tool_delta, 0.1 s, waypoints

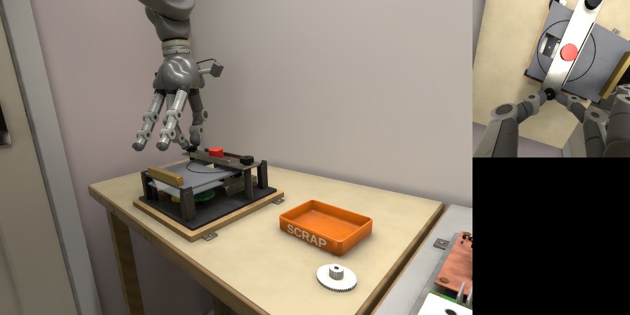R -115 108 620, 4 100 -4, -45 -2 -89, 16, tips 0 -21 176, 30 121 160, 0 19 178, -30 121 160. Camera 1028, -2 25 97, 100 7 0

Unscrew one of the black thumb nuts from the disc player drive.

R500500500500500499499t500502500i500504496m500498500r500504496
